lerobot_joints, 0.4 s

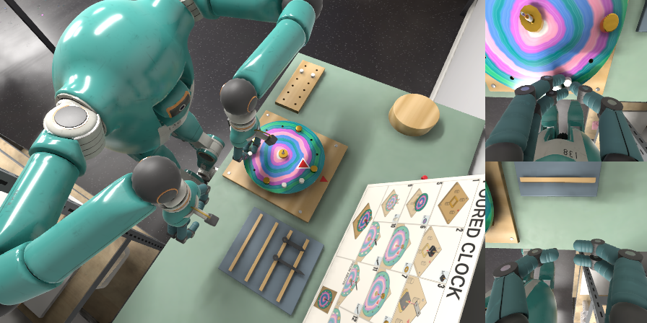R joints 102 93 -54 128 -70 96 -27, 386 -266 973, 1 1 -100, 0 -100 -1, 20, tips 0 -19 129, 12 18 131, -12 18 130. L joints 119 35 -73 106 -83 91 2, 397 -42 908, 0 0 -100, -9 -100 0, 3, tips 0 14 145, 12 -9 147, -12 -3 145. Torso joints 389. Base. Camera 605 -329 1594, -27 33 -90, 88 46 -10
{"right_j1.pos": 102.2, "right_j2.pos": 93.3, "right_j3.pos": -53.8, "right_j4.pos": 128.4, "right_j5.pos": -69.6, "right_j6.pos": 96.1, "right_j7.pos": -27.2, "right_grip.pos": 16, "right_thumb_x.pos": 0.0, "right_thumb_y.pos": -18.8, "right_thumb_z.pos": 129.1, "right_index_x.pos": 11.5, "right_index_y.pos": 17.8, "right_index_z.pos": 130.6, "right_middle_x.pos": -11.5, "right_middle_y.pos": 17.9, "right_middle_z.pos": 130.5, "left_j1.pos": 119.1, "left_j2.pos": 35.3, "left_j3.pos": -73.0, "left_j4.pos": 106.4, "left_j5.pos": -82.6, "left_j6.pos": 91.1, "left_j7.pos": 2.3, "left_grip.pos": 3, "left_thumb_x.pos": 0.0, "left_thumb_y.pos": 14.3, "left_thumb_z.pos": 145.1, "left_index_x.pos": 11.5, "left_index_y.pos": -9.5, "left_index_z.pos": 147.1, "left_middle_x.pos": -11.5, "left_middle_y.pos": -3.1, "left_middle_z.pos": 145.3, "t1.pos": 389.4, "forward.pos": 0.0, "left.pos": 0.0, "turn_left.pos": 0.0}

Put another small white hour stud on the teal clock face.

{"right_j1.pos": 102.2, "right_j2.pos": 93.2, "right_j3.pos": -53.8, "right_j4.pos": 128.4, "right_j5.pos": -69.6, "right_j6.pos": 96.1, "right_j7.pos": -27.2, "right_grip.pos": 8, "right_thumb_x.pos": 0.0, "right_thumb_y.pos": -13.8, "right_thumb_z.pos": 126.8, "right_index_x.pos": 11.5, "right_index_y.pos": 11.6, "right_index_z.pos": 128.0, "right_middle_x.pos": -11.5, "right_middle_y.pos": 11.1, "right_middle_z.pos": 128.1, "left_j1.pos": 119.1, "left_j2.pos": 35.2, "left_j3.pos": -73.0, "left_j4.pos": 106.4, "left_j5.pos": -82.6, "left_j6.pos": 91.1, "left_j7.pos": 2.3, "left_grip.pos": 11, "left_thumb_x.pos": 0.0, "left_thumb_y.pos": 19.1, "left_thumb_z.pos": 145.1, "left_index_x.pos": 11.5, "left_index_y.pos": -13.7, "left_index_z.pos": 147.2, "left_middle_x.pos": -11.5, "left_middle_y.pos": -8.3, "left_middle_z.pos": 145.3, "t1.pos": 389.3, "forward.pos": 0.0, "left.pos": 0.0, "turn_left.pos": 0.0}
